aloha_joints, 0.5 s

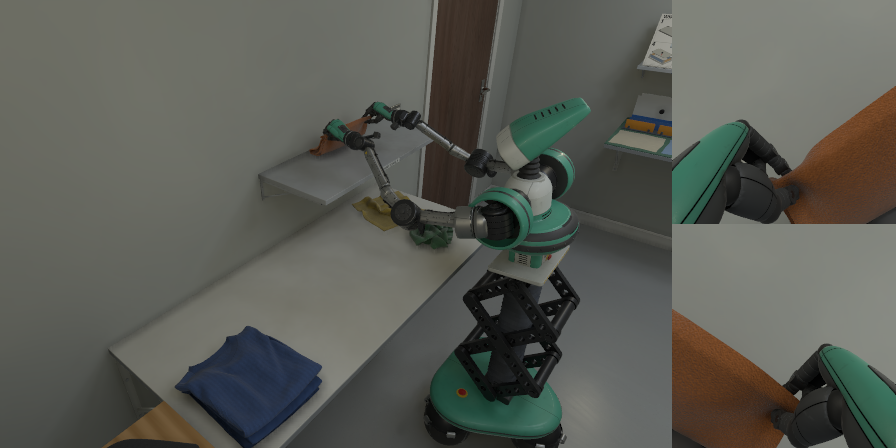R joints 80 11 -32 61 9 -36 27, 809 -115 454, 81 10 -58, 58 7 81, 0, tips 13 36 123, 17 53 126, 7 45 62, -11 43 56, -22 41 51. L joints 81 16 -38 62 15 -34 30, 807 130 456, 81 -11 -58, -57 8 -82, 0, tips 15 -34 124, 17 -54 126, 7 -45 63, -10 -43 56, -22 -42 51. Torso joints 262. Base. Camera -400 1502 1170, 55 -64 -53, -77 -64 -2
[1.420, 0.287, -0.664, 1.078, 0.257, -0.600, 0.515, 0.00, 0.015, -0.034, 0.124, 0.017, -0.054, 0.126, 0.007, -0.045, 0.063, -0.010, -0.043, 0.056, -0.022, -0.042, 0.051, 1.390, 0.198, -0.567, 1.058, 0.165, -0.626, 0.469, 0.00, 0.013, 0.036, 0.123, 0.017, 0.053, 0.126, 0.007, 0.045, 0.062, -0.011, 0.043, 0.056, -0.022, 0.041, 0.051, 0.262, 0.000, 0.000, 0.000]

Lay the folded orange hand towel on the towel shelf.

[1.397, 0.305, -0.662, 1.134, 0.257, -0.638, 0.522, 0.00, 0.019, -0.063, 0.112, 0.022, -0.025, 0.111, 0.007, -0.045, 0.063, -0.010, -0.044, 0.056, -0.021, -0.041, 0.051, 1.378, 0.231, -0.594, 1.108, 0.195, -0.656, 0.482, 0.00, 0.018, 0.062, 0.113, 0.023, 0.022, 0.110, 0.007, 0.045, 0.063, -0.010, 0.043, 0.055, -0.022, 0.041, 0.051, 0.261, 0.000, 0.000, 0.000]
